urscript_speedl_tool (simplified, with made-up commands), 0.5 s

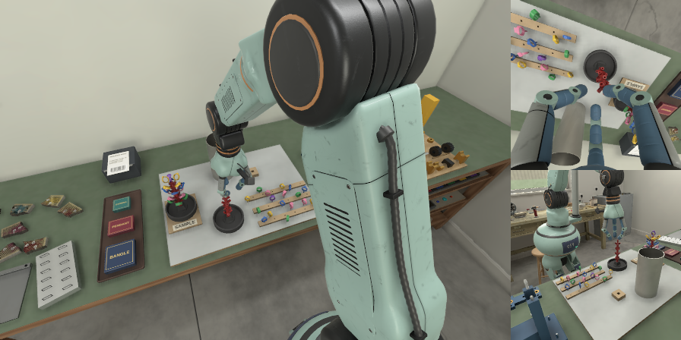R -73 551 452, -5 100 3, -99 -4 -13, 30, tips 0 -24 147, 18 10 147, -21 12 147. Base. Camera 736, 0 73 69, 100 0 0

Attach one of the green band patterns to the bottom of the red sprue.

speedl(in_tool([-0.001, -0.137, 0.146, -0.13, -0.19, -0.45]), a=5)
rq_move(230)
set_thumb([0.000, 0.016, -0.004])
set_index([-0.015, -0.009, -0.006])
set_middle([0.019, -0.010, -0.006])
set_base([0.000, 0.000, 0.000])
